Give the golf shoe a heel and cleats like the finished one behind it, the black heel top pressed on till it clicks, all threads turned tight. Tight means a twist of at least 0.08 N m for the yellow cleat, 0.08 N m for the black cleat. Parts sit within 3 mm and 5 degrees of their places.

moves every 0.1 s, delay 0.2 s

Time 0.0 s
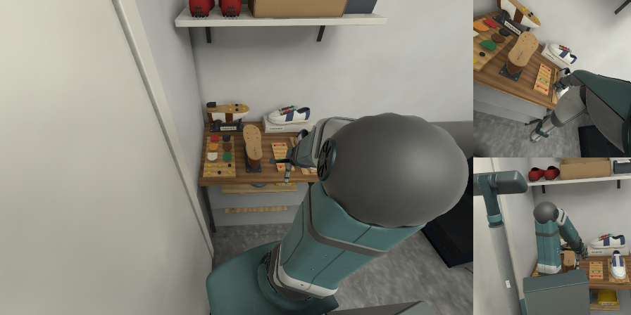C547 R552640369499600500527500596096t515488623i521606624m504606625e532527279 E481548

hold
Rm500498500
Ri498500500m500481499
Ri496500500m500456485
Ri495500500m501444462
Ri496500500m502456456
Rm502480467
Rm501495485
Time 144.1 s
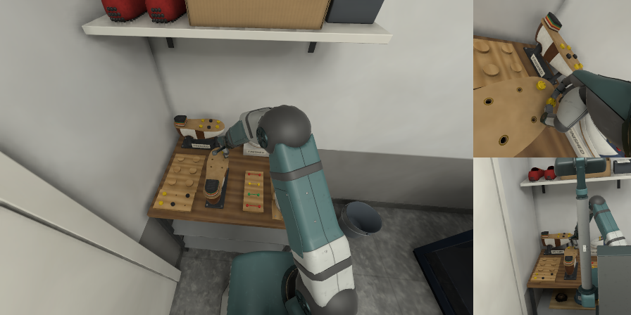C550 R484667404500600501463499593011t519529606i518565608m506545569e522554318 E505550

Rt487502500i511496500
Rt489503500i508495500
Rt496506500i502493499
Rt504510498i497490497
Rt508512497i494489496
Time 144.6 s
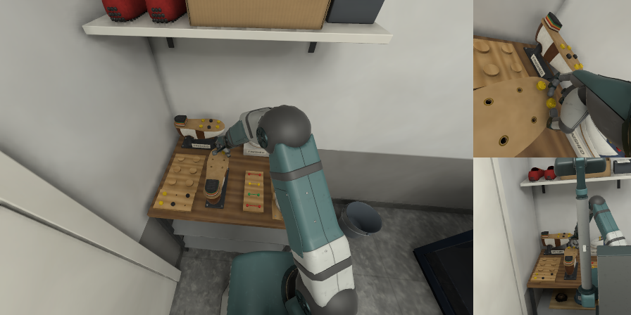C550 R484667404500600500463500593006t505532607i529561608m506545569e522554318 E505550

R500500500t509508498
Rt509508497
Rt509508496i495492495
hold
Rt508509495i494492495
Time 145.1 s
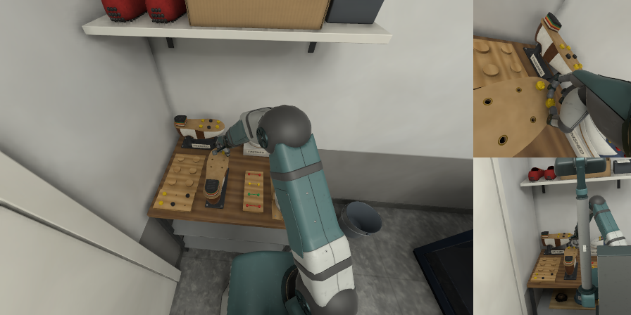C550 R484667404500600501463499593003t510533608i527558609m506545569e522554318 E505550

Rt509509494
Ri495491494
Rt508510494i498490494
hold
Rt502499499i500500499
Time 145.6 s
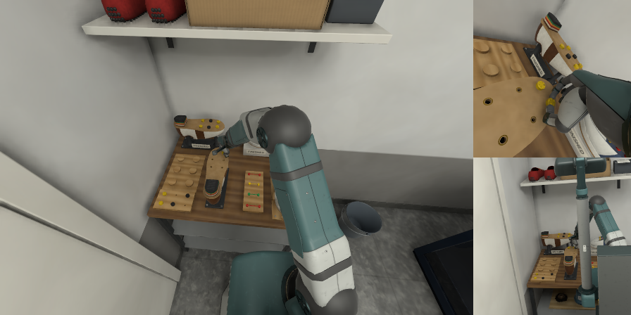C550 R484667404500600501463499593006t517532608i519561609m506545569e522554318 E505550

Rt501498499i499504499
Rt501497499i499505499
Rt498498500i502504500
Rt493499500i507501500
Rt488502500i511497500
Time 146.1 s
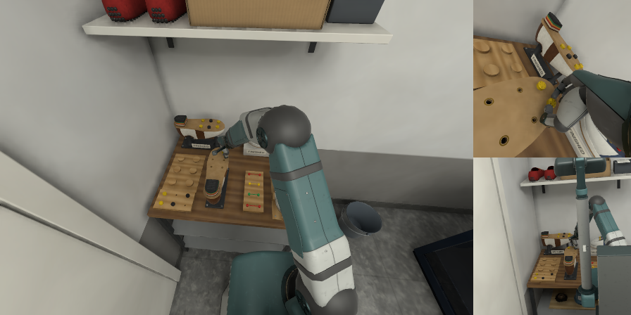C550 R484667404500600500463499593011t519529607i518565608m506545569e522554318 E505550

Rt487503500i510495500
Rt493505500i505494500
Rt501508499i498492498
Rt507511497i494489496
Rt509509498i494490496
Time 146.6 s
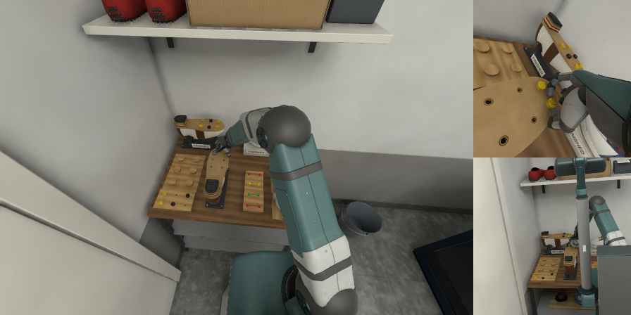C550 R484667404500600500463500593004t506533607i529559608m506545569e522554318 E505550

Rt508508497i495492496
R500501500t509508496
hold
Rt509509495i495492494
Rt509509495
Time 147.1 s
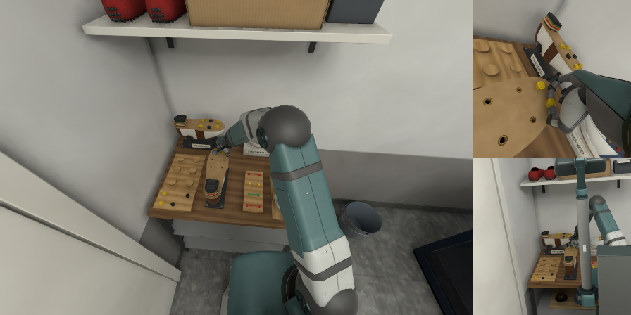C550 R484667404500600501463499593004t510533608i526558609m506545569e522554318 E505550

Rt509509494i494492494
R499501500t508510494
Rt507510494i497490495
R499501500t503499499i499500499
Rt502498499i500502499
